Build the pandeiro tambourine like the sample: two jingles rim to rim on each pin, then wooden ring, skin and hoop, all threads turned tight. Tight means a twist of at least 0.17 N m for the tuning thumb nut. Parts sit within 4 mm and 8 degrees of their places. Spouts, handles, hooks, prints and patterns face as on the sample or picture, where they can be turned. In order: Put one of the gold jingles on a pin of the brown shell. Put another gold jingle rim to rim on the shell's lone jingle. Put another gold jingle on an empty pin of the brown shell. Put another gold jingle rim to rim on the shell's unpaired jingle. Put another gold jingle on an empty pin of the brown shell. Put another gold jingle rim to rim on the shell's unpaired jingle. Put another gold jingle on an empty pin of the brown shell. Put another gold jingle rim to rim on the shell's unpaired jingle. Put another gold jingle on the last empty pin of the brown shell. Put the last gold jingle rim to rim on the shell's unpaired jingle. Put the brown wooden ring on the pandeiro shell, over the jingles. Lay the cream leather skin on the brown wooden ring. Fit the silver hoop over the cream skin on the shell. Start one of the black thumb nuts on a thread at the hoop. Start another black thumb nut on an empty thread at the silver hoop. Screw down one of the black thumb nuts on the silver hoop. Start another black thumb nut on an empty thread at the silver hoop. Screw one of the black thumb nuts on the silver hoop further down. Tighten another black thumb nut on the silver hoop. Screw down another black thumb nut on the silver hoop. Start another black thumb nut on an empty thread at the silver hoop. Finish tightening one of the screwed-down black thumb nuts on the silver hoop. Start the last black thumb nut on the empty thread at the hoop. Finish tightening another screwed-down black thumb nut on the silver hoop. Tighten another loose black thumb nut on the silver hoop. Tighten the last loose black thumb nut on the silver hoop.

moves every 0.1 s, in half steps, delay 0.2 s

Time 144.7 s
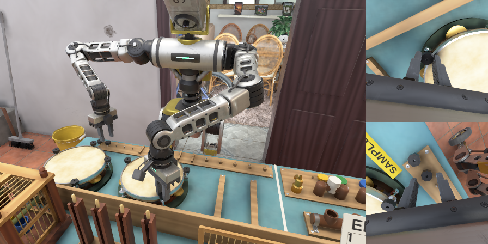C529 R415643459500600500559500581037e377563515 L484637371500600500435500576023e546565403

R500508500 L501500498500498500511
R500516500
R501522498
R501526498 L499500502498492500500
R500522500 L499500502500452500500
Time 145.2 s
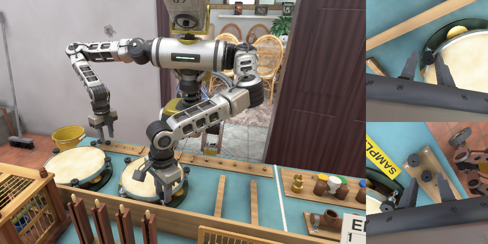C529 R415645459500600500559500581037e377563515 L485637370500600500435500576034e546565403

R500514500 L500500500500410500500e496492499
R500506500 L500500500500388500500
R500502500500500500464 L500500500500384500500
L500500500500382500500
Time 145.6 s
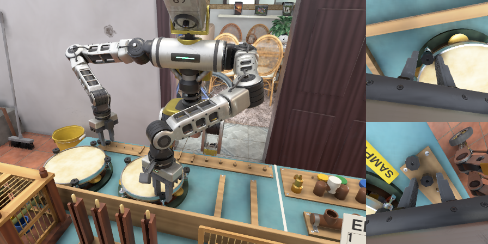C529 R415649459500600500559500581037e377566513 L485637370500600500414500550034e546564403

L500500500500382500500
L498500500500382500500
R500498500 L500500500500384500500
R500488500 L500500500500384500500
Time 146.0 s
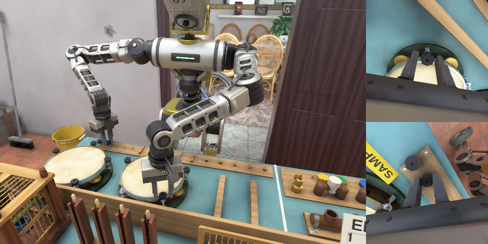C529 R415649459500600500559500581022e377566513 L485637370500600500405500468034e546564403

R500472500500496500500 L500500500500382500500
R505450495500472500500 L500500500500382500500
R509434485500444500500 L500500500498382500500
R521430470500416500500 L500500500498382500500e500488500
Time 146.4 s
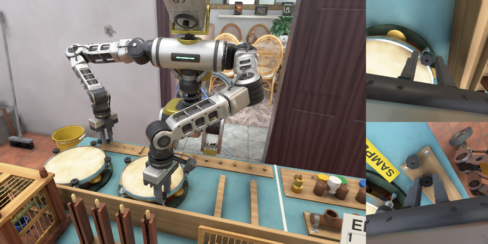C529 R415647459500600500558500581022e377565514 L484637370500600500462500407034e546564403

R537434458500396500500 L500500500500384500500
R559452454500386500500 L500500500500384500500
R573472455500384500500 L500502500500382500500
R582488459500386500500e516556397 L500500500500382500500
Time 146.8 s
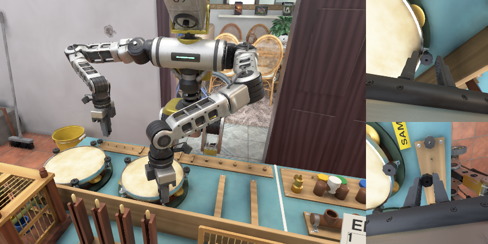C529 R419632453500600500506500600022e377565510 L484637370500600500545500411034e545562403

R585496462500386500500 L500500500500382500500
R588500464500386500500 L500498500500384500500
R590500463500386500500 L500498500500384500500
R588500464500386500500 L500500500500382500500
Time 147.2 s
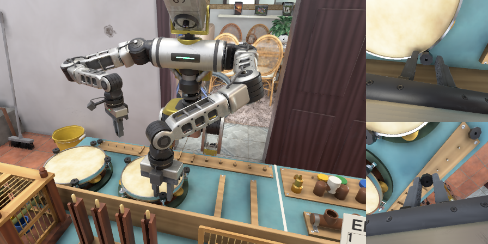C529 R436629444500600500429500570022e380577489 L485638370500600500597500476034e545562403

R588500464500386498500 L500502500500390500500
R588500464500386498500 L500500500500430500500e498492500
R588500464500386498500 L500500500
R588500464500386500500e569486415 L500500500500496500500
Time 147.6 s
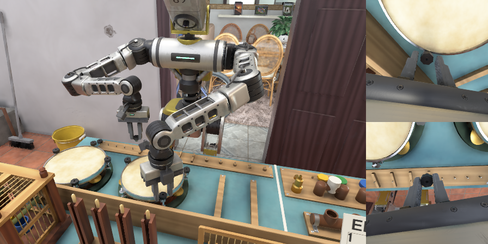C529 R455629436500600500400500494022e391584468 L484637370500600500583500556034e545561403

R584500467500392500500e563468422
R564500474498418499500e550468444
R543500481500448498500
R524500490500474498500
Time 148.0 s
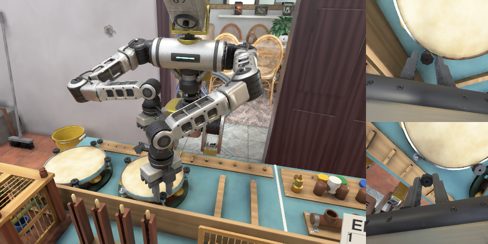C529 R473629429499600501436500423022e405581449 L484637370500600500576500565034e544560403

R513500495
hold
R502500500500500500500
hold
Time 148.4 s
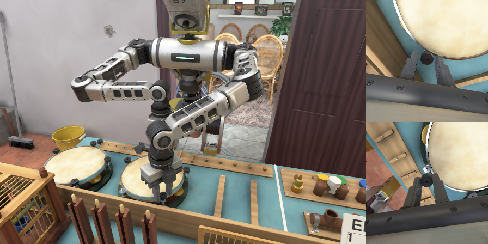C529 R480629426500600500458500409022e410579444 L484637370500600500576500565034e545560403

hold
R498508500
R498516500
R500522500
